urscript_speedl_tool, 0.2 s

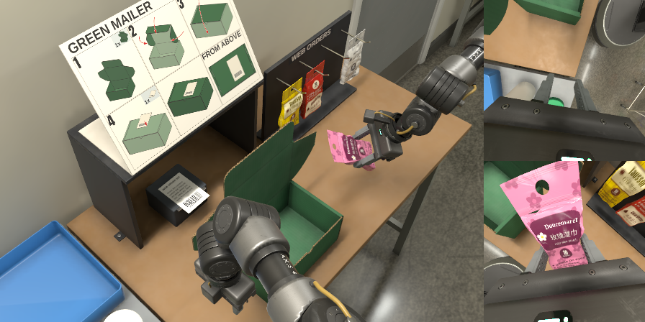R 286 1013 885, -53 82 20, -11 -30 95, 59. L -27 970 465, 5 100 5, 73 0 -68, 40. Base. Camera 1190, 0 76 64, 100 0 0

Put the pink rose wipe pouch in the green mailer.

speedl(in_tool([0.138, -0.149, 0.053, 0.35, -0.43, -0.48]), a=5) # right
rq_move(121) # right
speedl(in_tool([0.000, 0.000, 0.000, 0.00, 0.00, 0.00]), a=5) # left
rq_move(162) # left
set_base([0.000, 0.000, 0.00])
